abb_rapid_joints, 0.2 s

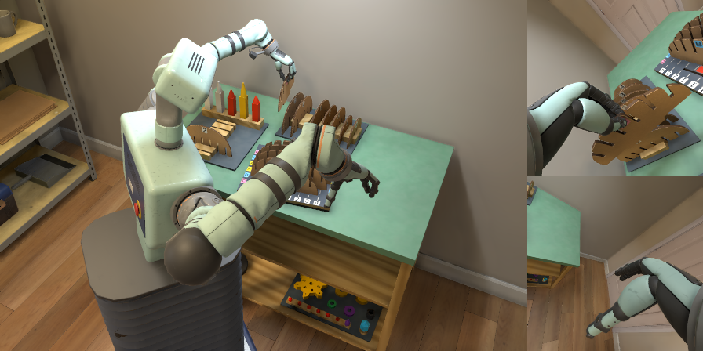R joints 61 140 -23 122 150 -78 46, 335 -354 473, 0 0 -100, 100 0 0, 81, tips 13 -10 103, 18 89 104, 3 90 105. L joints 65 72 -42 44 140 -85 -36, 601 496 229, 8 -7 -99, -76 65 -10, 1, tips 13 -34 104, 18 -47 105, 4 -48 105. Torso joints 229. Base. Camera -118 -955 1190, 30 68 -67, 92 -40 0
T_ROB_R: MoveAbsJ [60.8,140.4,-22.7,122.2,150.4,-78.3,46.3], vmax, fine, tool0;
T_ROB_R: g_MoveTo 80.6;
T_ROB_R: Set_thumb [12.6,-10.3,103.3];
T_ROB_R: Set_index [17.8,89.0,104.3];
T_ROB_R: Set_middle [3.4,89.6,105.3];
T_ROB_L: MoveAbsJ [64.9,71.8,-41.9,44.2,140.5,-84.7,-36.0], vmax, fine, tool0;
T_ROB_L: g_MoveTo 0.7;
T_ROB_L: Set_thumb [12.9,-34.3,104.1];
T_ROB_L: Set_index [17.5,-47.4,104.6];
T_ROB_L: Set_middle [4.1,-47.8,105.3];
Set_torso [228.7];
Set_base [0.0,0.0,0.0];

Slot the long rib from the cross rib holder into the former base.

T_ROB_R: MoveAbsJ [61.2,140.6,-23.1,122.3,150.5,-78.4,46.2], vmax, fine, tool0;
T_ROB_L: MoveAbsJ [64.1,73.1,-42.2,47.4,139.6,-82.5,-33.8], vmax, fine, tool0;
T_ROB_L: g_MoveTo 0.5;
T_ROB_L: Set_thumb [14.2,-51.1,96.7];
T_ROB_L: Set_index [17.7,-38.1,100.6];
T_ROB_L: Set_middle [4.2,-41.3,102.1];
Set_base [0.0,0.1,0.0];
